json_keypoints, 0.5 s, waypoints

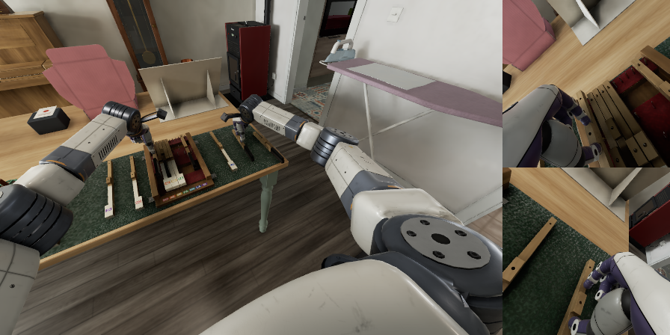R 751 -332 796, 1 0 -100, 100 -8 1, 28, tips 15 17 124, 15 76 125, 6 43 74, -10 40 66, -21 39 60. L 791 39 846, 0 0 -100, -100 4 0, 16, tips 15 -26 124, 15 -68 125, 6 -45 63, -10 -43 56, -21 -42 55. Base. Camera 120 -40 1299, 60 -34 -72, -49 -87 0
{"right": {"points": [749.5, -331.6, 915.5, 727.3, -329.8, 795.2, 775.0, -333.8, 795.9], "thumb": [15.4, 16.8, 124.1], "index": [15.1, 76.3, 125.4], "middle": [6.2, 43.2, 74.3], "ring": [-9.6, 39.7, 66.1], "little": [-21.0, 38.8, 60.0]}, "left": {"points": [790.9, 39.3, 966.4, 773.3, 40.1, 846.4, 809.2, 38.8, 846.5], "thumb": [15.4, -25.6, 124.4], "index": [15.5, -67.9, 125.2], "middle": [6.2, -45.1, 62.5], "ring": [-9.8, -43.0, 56.4], "little": [-20.8, -41.7, 54.9]}, "base": [0.0, 0.0, 0.000]}

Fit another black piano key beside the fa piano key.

{"right": {"points": [748.4, -331.6, 908.2, 727.2, -330.3, 787.7, 774.8, -334.4, 788.7], "thumb": [15.3, 16.8, 124.1], "middle": [6.3, 43.2, 74.5], "ring": [-9.7, 39.8, 66.2], "little": [-20.8, 38.7, 60.0]}, "left": {"points": [790.3, 39.6, 943.9, 780.4, 40.0, 823.9, 800.9, 39.3, 824.0], "thumb": [15.9, -35.5, 122.3], "index": [16.6, -58.6, 123.1], "middle": [6.2, -45.1, 62.4], "ring": [-9.9, -43.1, 55.9], "little": [-20.1, -41.7, 55.3]}, "base": [0.0, 0.1, 0.000]}
